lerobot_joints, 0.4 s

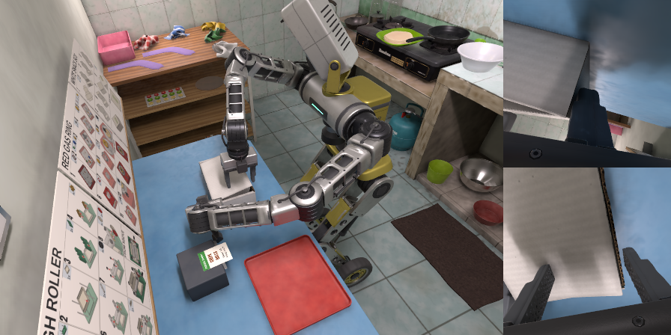R joints 119 -3 -117 81 122 -70 164, 434 62 90, 5 0 -100, -100 5 -6, 75. L joints 83 24 -89 45 -40 81 -84, 558 77 49, -21 -77 -61, 98 -18 -11, 0. Torso joints 310. Base. Camera 598 783 832, -20 -70 -68, -93 35 -9
{"right_j1.pos": 119.2, "right_j2.pos": -2.5, "right_j3.pos": -116.5, "right_j4.pos": 80.7, "right_j5.pos": 122.1, "right_j6.pos": -70.2, "right_j7.pos": 164.0, "right_grip.pos": 68, "left_j1.pos": 82.7, "left_j2.pos": 23.6, "left_j3.pos": -89.4, "left_j4.pos": 45.1, "left_j5.pos": -39.9, "left_j6.pos": 81.3, "left_j7.pos": -83.6, "left_grip.pos": 0, "t1.pos": 310.4, "forward.pos": 0.0, "left.pos": 0.0, "turn_left.pos": 0.0}

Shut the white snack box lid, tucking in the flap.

{"right_j1.pos": 115.4, "right_j2.pos": -2.5, "right_j3.pos": -115.5, "right_j4.pos": 76.4, "right_j5.pos": 125.4, "right_j6.pos": -73.9, "right_j7.pos": 160.2, "right_grip.pos": 68, "left_j1.pos": 82.7, "left_j2.pos": 23.6, "left_j3.pos": -89.4, "left_j4.pos": 45.0, "left_j5.pos": -39.9, "left_j6.pos": 81.4, "left_j7.pos": -83.7, "left_grip.pos": 0, "t1.pos": 310.4, "forward.pos": -0.1, "left.pos": 0.0, "turn_left.pos": 0.0}
